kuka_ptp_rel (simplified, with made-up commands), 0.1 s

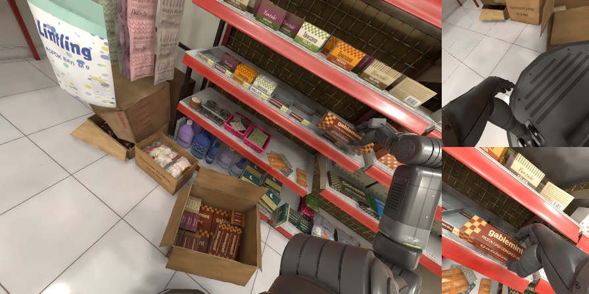R joints -29 40 111 112 46 -76 28, 165 -767 838, 22 -47 -86, 21 -84 51, 38, tips 15 22 124, 23 75 125, 6 75 125, -10 43 56, -22 42 51. L joints -26 14 -14 122 10 -47 2, 170 131 305, -35 -13 -93, -91 28 31, 96, tips 15 12 123, 21 -106 124, 4 -106 125, -13 -107 122, -28 -104 102. Torso joints 26. Base. Head -48 29. Camera 285 -70 1048, 30 -65 -70, -66 -67 34

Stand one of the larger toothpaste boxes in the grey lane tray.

R: PTP_REL {A1 0.03, A2 1.08, A3 -0.59, A4 -2.16, A5 -0.39, A6 1.11, A7 -0.53}
R: GRIP(23.0)
